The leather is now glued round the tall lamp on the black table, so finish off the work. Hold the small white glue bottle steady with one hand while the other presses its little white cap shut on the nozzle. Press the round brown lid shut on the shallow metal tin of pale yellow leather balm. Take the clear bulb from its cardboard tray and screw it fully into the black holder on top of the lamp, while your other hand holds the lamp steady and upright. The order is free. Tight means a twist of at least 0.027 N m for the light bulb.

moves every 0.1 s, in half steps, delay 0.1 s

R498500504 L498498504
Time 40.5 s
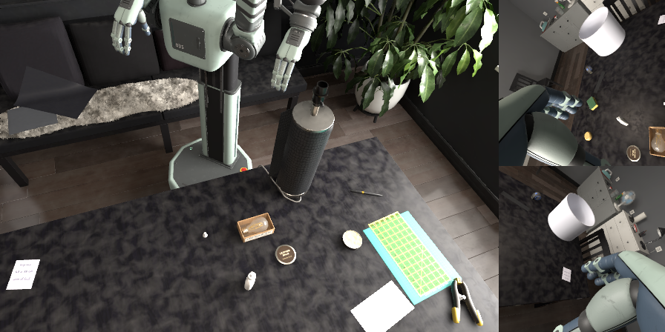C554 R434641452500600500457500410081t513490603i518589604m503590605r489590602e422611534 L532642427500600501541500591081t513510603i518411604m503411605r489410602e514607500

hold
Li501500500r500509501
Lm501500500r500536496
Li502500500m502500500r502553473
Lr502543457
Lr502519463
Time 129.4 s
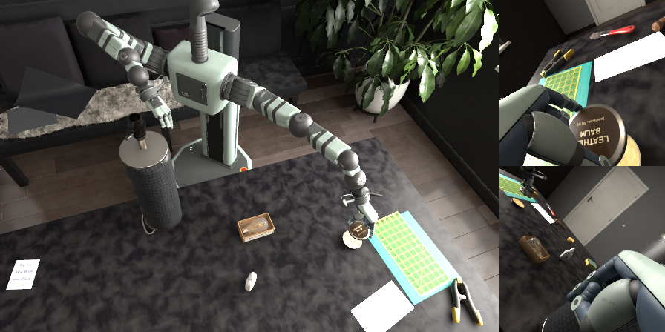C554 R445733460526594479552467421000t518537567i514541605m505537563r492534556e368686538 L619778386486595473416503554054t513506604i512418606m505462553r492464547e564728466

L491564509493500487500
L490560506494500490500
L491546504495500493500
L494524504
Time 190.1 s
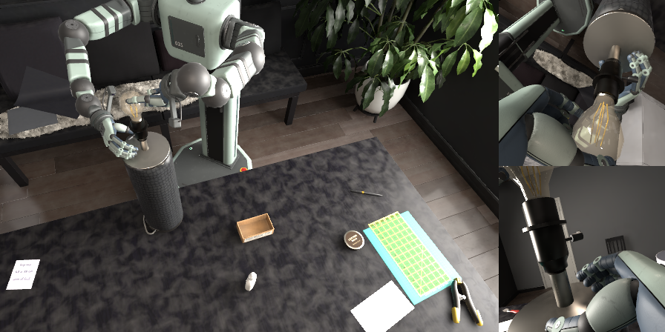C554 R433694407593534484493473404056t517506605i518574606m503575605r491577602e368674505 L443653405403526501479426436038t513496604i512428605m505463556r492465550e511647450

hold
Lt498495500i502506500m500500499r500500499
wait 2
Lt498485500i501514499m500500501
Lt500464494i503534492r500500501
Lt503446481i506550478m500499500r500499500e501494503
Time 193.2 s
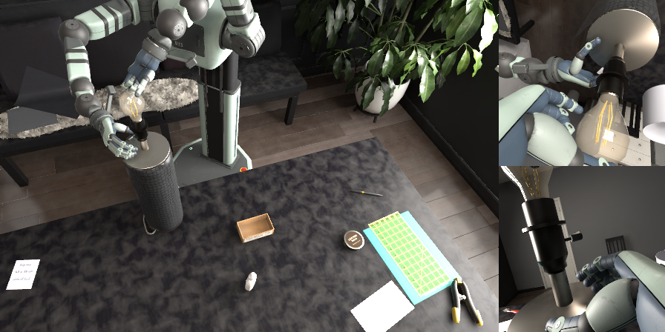C554 R433694407593534484493473404056t517506605i518574606m503575605r491577602e368674505 L440652409473526407556426463047t512501605i512421605m505463562r492466555e488607507

L506502496t500501500i500505500
L504502497t501502500i500505500
Li500506500
L503498499500504500500i500505500
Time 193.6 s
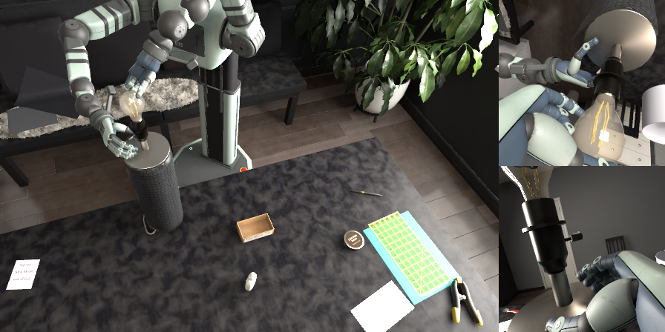C554 R433694407593534484493473404056t517506605i518574606m503575605r491576602e368674505 L440653408473526407556426463043t512501605i512428605m505463562r492466555e489607506

L507498499500526500500t500497500i500503500
L513498497500556500500t500494501i501505500m500500498r500500498
L517500493500582500500i501505500m500500497
L519500489500594500500t500494500i501506500r500500497
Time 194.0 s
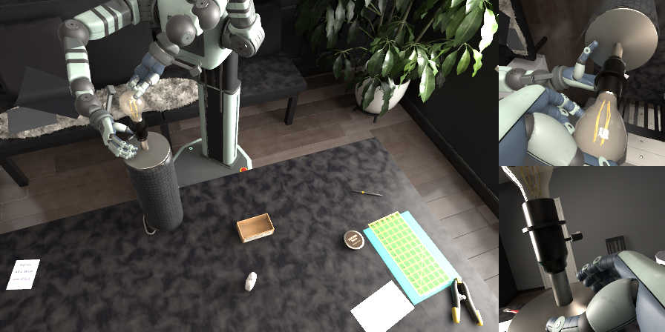C554 R433694407593534484493473404056t516506605i518574606m503575605r491577602e368674505 L441652408443526422539426446041t513500605i513430605m505463560r492466554e500608493

L515502488500580500500t499494500m500500497
L510502489500558500500r500500498e560564391
L503500495500546500500m500500497r500500498e548568410
L501498498500542500500t501494501
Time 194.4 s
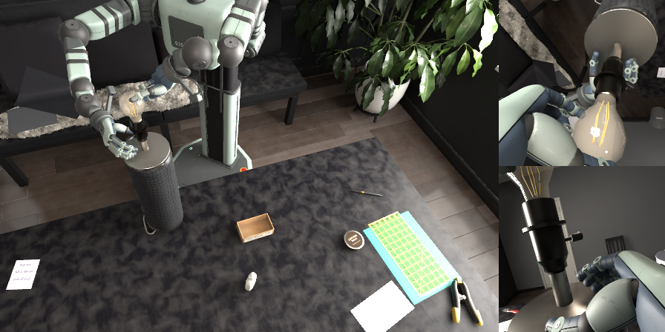C554 R433694407593534484493473404057t517505605i518574606m503575605r491576602e368674505 L442653407415527454512426434040t512500604i512430605m505463557r492466552e511617474

L500500496500540500500
L499500493498538499500i500506500r500499499
L500500491497534501500
L499500493500532500500
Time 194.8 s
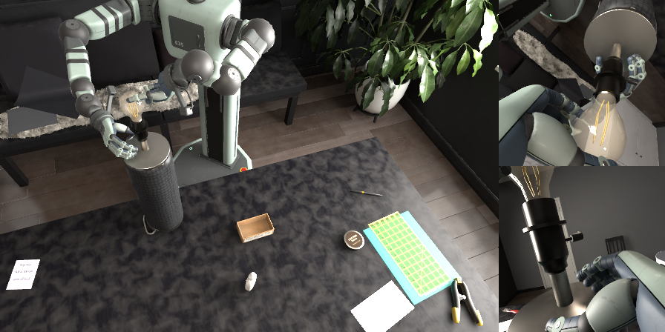C554 R433694407593534483493473404056t516506605i518574606m503575605r491576602e368674505 L442653406406527480493425434040t513499605i512430605m505463556r492465550e516635457

L497500496502532501500
L498500499502526501500
L497500501502514501500
hold
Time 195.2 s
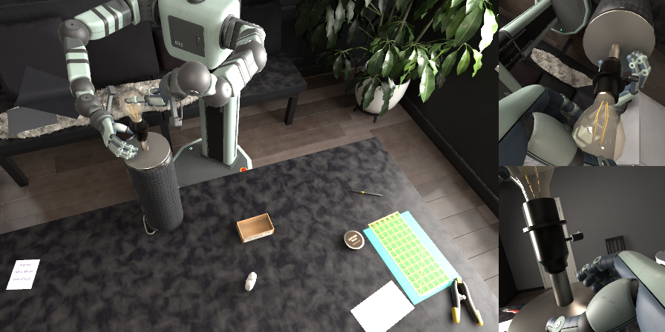C554 R433694407593534484493473404056t517506605i518574606m503575605r491577602e368674505 L443653405403526501480425436040t513499605i512429605m505463556r492465550e511647450

hold
L497498505t500497500i501505500
L500498504t500499500i500502500
L502498505t500501500i500499500
